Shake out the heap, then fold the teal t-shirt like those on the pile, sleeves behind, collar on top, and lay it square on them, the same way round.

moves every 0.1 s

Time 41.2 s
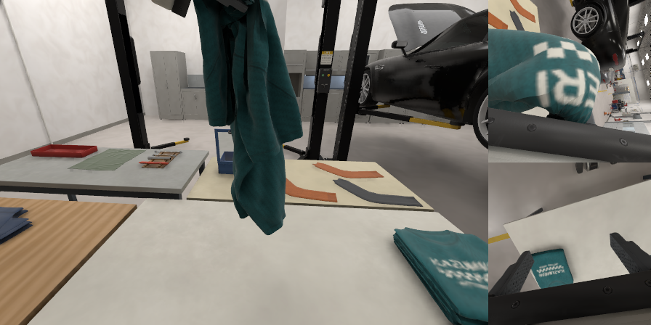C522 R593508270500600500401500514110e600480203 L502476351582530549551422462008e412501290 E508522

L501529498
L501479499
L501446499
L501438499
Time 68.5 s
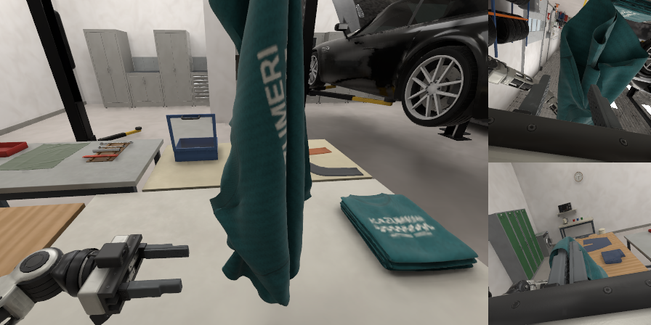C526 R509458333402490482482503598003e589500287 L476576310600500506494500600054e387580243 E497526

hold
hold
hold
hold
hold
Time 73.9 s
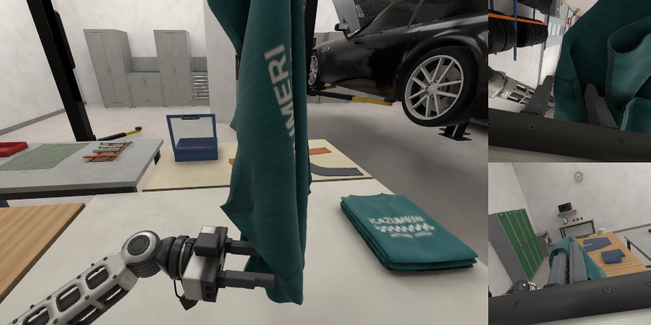C526 R509458333402490482482503598003e589500287 L513575310599500489511500599045e409588265 E497526

L512496500500500500503
L512496499
L511496500
L506497500
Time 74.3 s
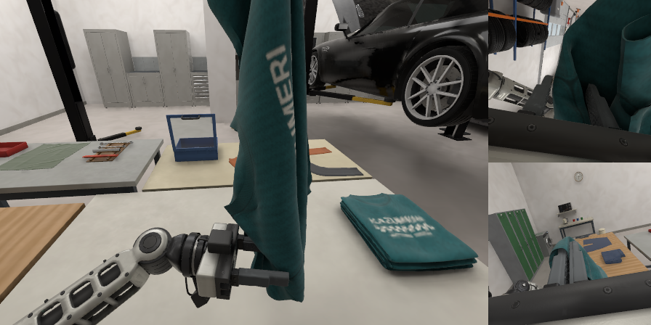C526 R509458333402490482482503598003e589500287 L518573310599500489511500599048e412588268 E497526

L502499500
hold
hold
hold
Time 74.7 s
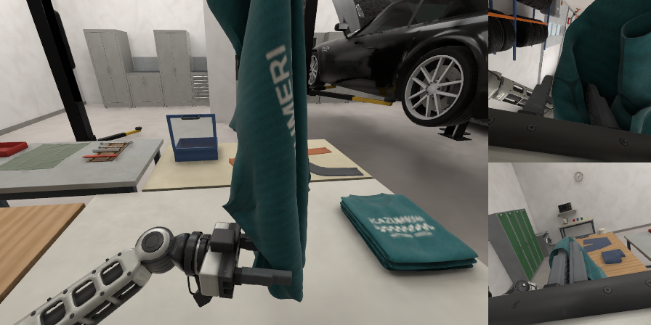C526 R509458333402490482482503598003e589500287 L519573310599500489511500599048e412588268 E497526

hold
hold
hold
hold
hold
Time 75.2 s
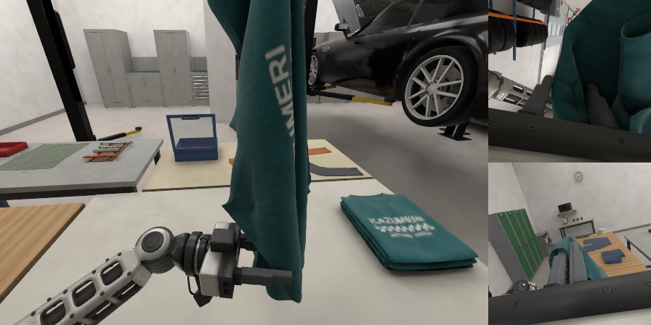C526 R509458333402490482482503598003e589500287 L519573310599500489511500599048e412588268 E497526

hold
hold
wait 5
L500500500500500500490
L500500500500500500490
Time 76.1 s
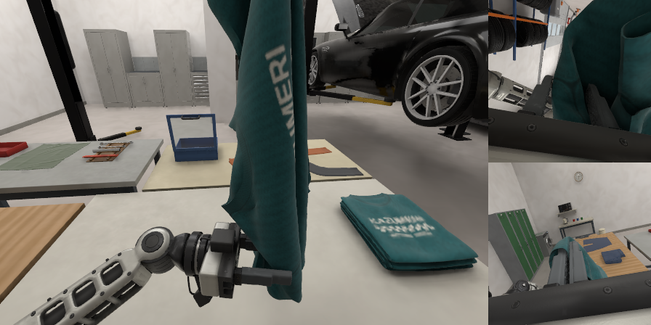C526 R509458333402490482482503598003e589500287 L519573310599500489511500599038e412588268 E497526

L500500500500500500490
L500500500500500500490
L500500500500500500490
L500500500500500500490
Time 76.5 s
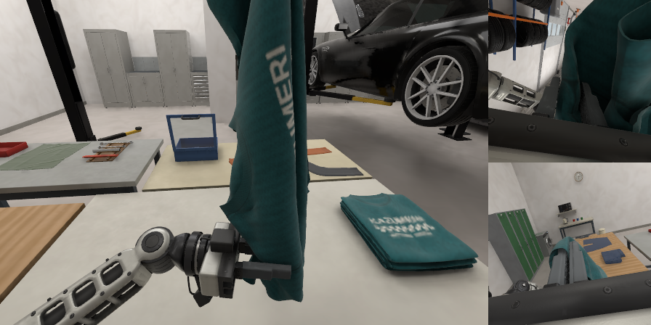C526 R509458333402490482482503598003e589500287 L519573310599500489511500599028e412588268 E497526

L500500500500500500490
L500500500500500500490
L500500500500500500491
L500500500500500500491
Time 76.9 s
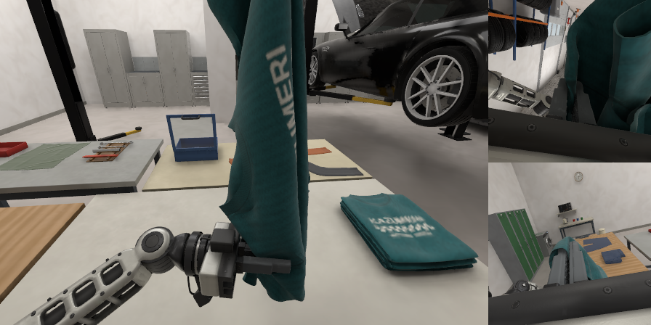C526 R509458333402490482482503598003e589500287 L519573310599500489511500599009e412588268 E497526

L500500500500500500495
hold
hold
hold
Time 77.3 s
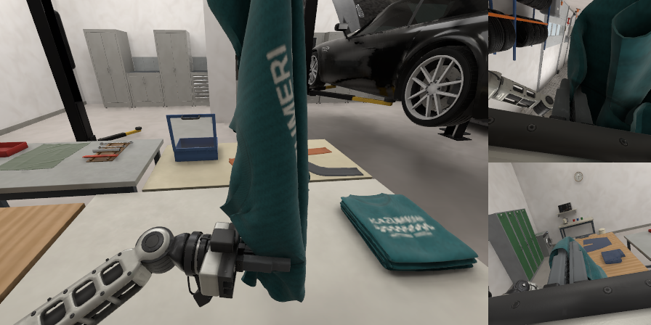C526 R509458333402490482482503598003e589500287 L519573310599500489511500599004e412588268 E497526

hold
L500499499499500500490
hold
L500500500
hold
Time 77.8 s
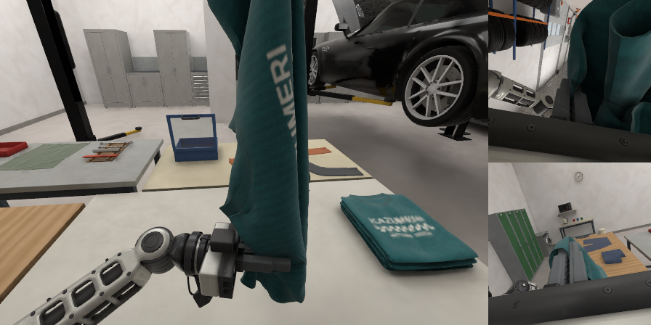C526 R509458333402490482482503598003e589500287 L519573310599500489511500599003e412588268 E497526

R500500500
hold
hold
R505503500 L483490499501498505500
R511507500 L466480499503497510500e462470500
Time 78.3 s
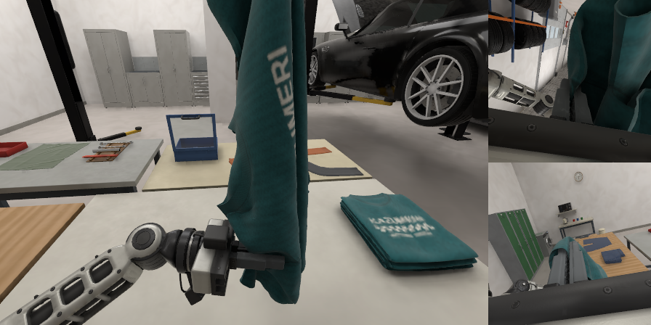C526 R510459333402489482482503598003e590501286 L514570310600505491509500600003e409586268 E497526

R513509499e511502494 L459475499503496512500
R512509499 L461475499502496511500
R512508500 L463475499502496511500
R512509501 L464476500503496512500
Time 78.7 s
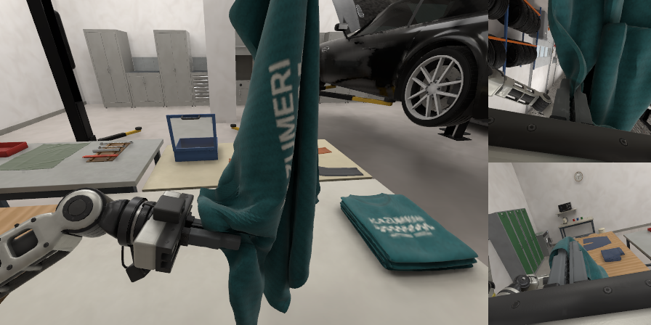C526 R515463333402489482482503598003e594502284 L497559309597522498503497600003e393571266 E497526

R512510501 L466476501503496512500
R513510500e509501494 L468476501503496511500
R512509500 L470476502503496511500
R512508499 L473475504503496511500
